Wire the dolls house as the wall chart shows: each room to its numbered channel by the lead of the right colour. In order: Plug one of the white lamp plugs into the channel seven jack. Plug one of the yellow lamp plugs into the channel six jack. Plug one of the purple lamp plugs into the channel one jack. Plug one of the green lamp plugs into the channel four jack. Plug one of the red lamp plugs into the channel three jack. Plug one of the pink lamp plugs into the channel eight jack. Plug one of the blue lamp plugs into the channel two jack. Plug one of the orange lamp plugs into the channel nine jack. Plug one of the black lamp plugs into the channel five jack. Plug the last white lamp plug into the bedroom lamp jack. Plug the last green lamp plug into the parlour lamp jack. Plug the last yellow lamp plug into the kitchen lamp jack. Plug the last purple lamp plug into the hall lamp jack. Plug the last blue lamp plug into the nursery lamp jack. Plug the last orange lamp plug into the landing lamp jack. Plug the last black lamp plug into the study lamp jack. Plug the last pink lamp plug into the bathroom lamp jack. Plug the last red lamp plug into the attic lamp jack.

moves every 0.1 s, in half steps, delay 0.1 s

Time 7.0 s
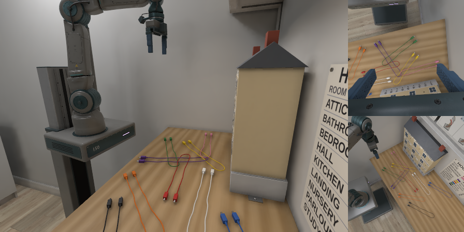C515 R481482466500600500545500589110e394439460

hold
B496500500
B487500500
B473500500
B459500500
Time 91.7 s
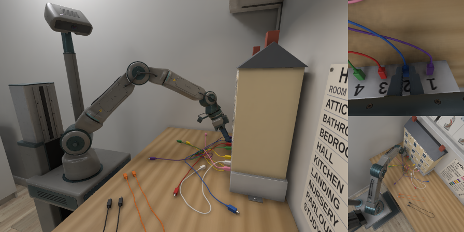C515 R567588453546588485531500595011e460504446

R498500498500502500512
R498500500
hold
hold
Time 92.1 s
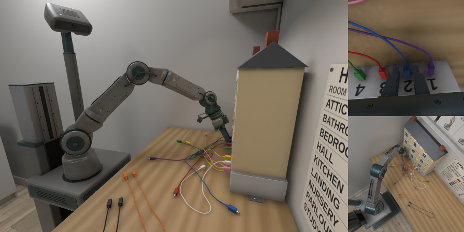C515 R567588453546588485531500595023e460504446

R496496502
R486480505
R469462509
R435450518
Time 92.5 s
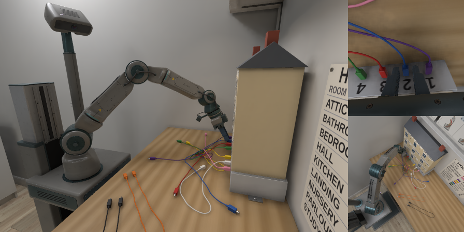C515 R565585454546588485531500595023e459503447

R406448526500498500500
R386454524500490500500
R382464508500478500500
R397478475500460498500
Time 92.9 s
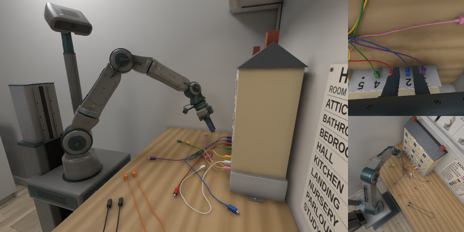C515 R546576459547587487527500596023e443491446

R417492449500446498500
R434500437500442498500
R441502441500444498500
R443500445502448498500
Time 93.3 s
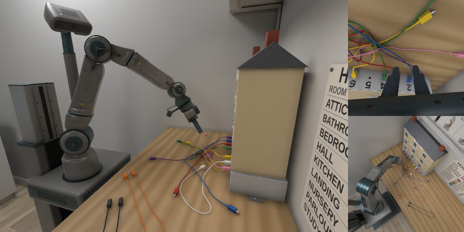C515 R530574449550586505491500600023e427481432

R445500447502450498500
R445500449502450498500
R443500449500448498500
R441500445502448496500
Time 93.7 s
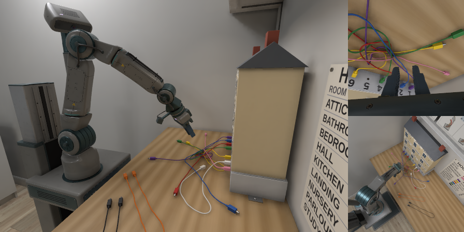C515 R518574438547586523457500590023e417477421

R439500441504444496500
R432500436504438496500
R428500432504434498500
R424500430504434498500
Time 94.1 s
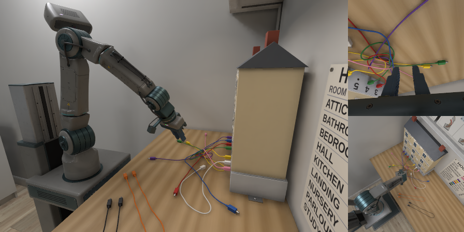C515 R505574426536584541425500566023e412476417

R424500428504434498500
R421502427502434500500
R421502425502434500500
R419502425502434502500
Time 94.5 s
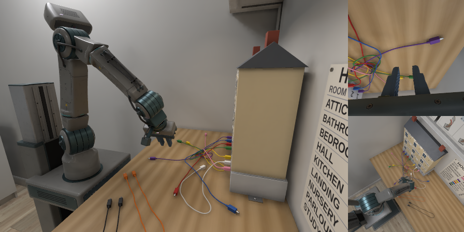C515 R489574412515582555403501526023e413477411

R419502423504434502500
R421502423504434502500
R425510424502438502500
R432524434502446502500
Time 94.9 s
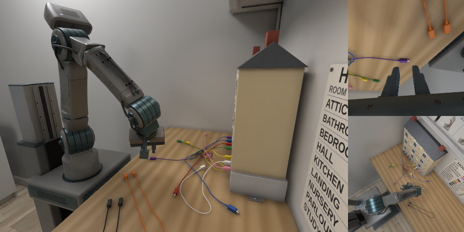C515 R473574397489580559402501481023e416479403

R449538450500460502500
R471546470500476502500
R489538487498488502500
R498522496
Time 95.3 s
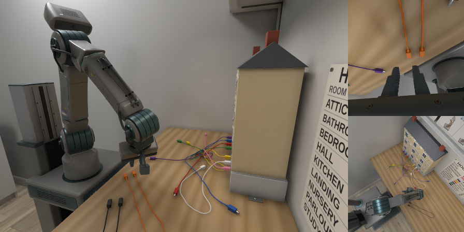C515 R464582388475580555409501458023e420482396

R500506498
hold
hold
R495514506
R489528513500498500500
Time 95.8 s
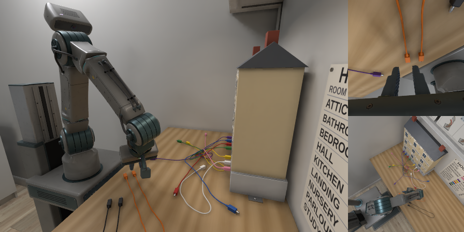C515 R464583388474580554410500457023e421483395

R486538519500496500500
R484542519500494500500e514504501
R486536519
R491526515
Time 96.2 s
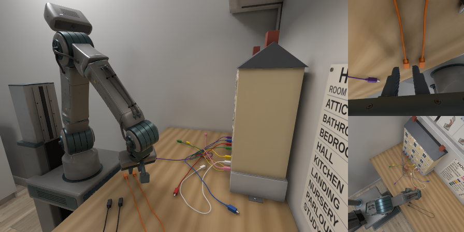C515 R461590391473580554411500455023e423484394

R495512508
hold
hold
R500500500500500500477
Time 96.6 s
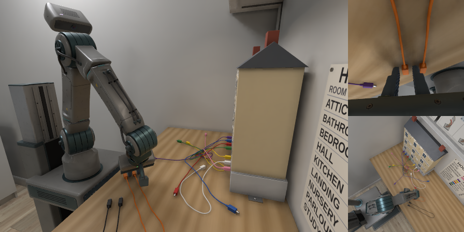C515 R460594393472580553411500454023e424484394

hold
hold
hold
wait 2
R503478494
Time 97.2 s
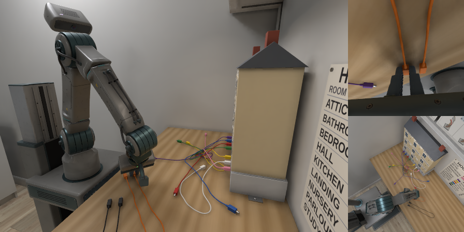C515 R460594393472580553411500454011e424484394

R509456489500502500500
R519436484500510500500
R531432485500522500500
R545452490500538500500
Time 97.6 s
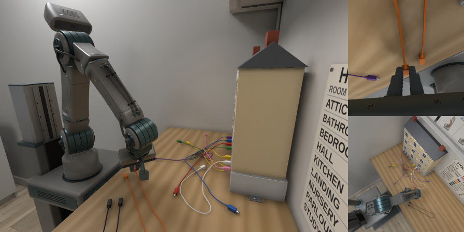C515 R462586391474580554410500457011e421483397

R554480499500552500500
R562498503502560500500
R564500502502562500500
R562500501500562500500
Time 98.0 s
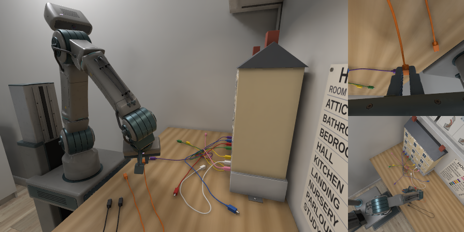C515 R472580390493580560401500488011e419482398

R562500501500562500500
R562500499500562500500
R562500499500562500500
R562500497498562500500
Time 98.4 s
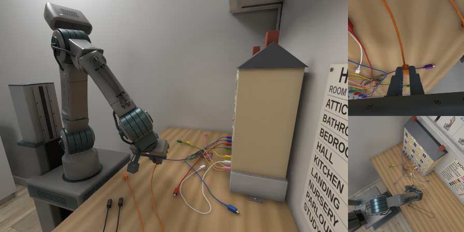C515 R485580390519580558405499532011e418481400

R562498497498562500500
R562500495500560500500
R560500495500560498500
R560500493498562498500
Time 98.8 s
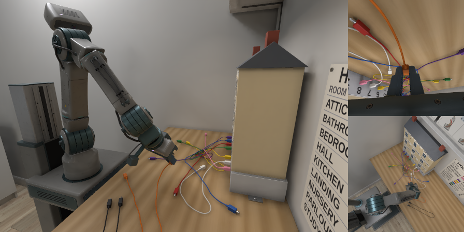C515 R498580390541580544427499569011e417480404

R558498493498562500500
R558500493500562500500
R558500493500562500500
R556498493498560500500
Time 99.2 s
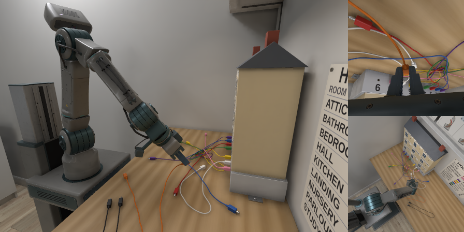C515 R510580388556580522464499593011e417479408

R553500491498560500500
R549502492498554500500
R544502494500548500500
R547510492500542500500
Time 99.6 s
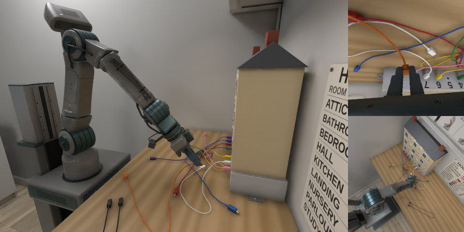C515 R521580386560580497505500600011e421479412

R563528484500536498500
R567542482498526498500
R555542483498514500500
R533526489500506500500
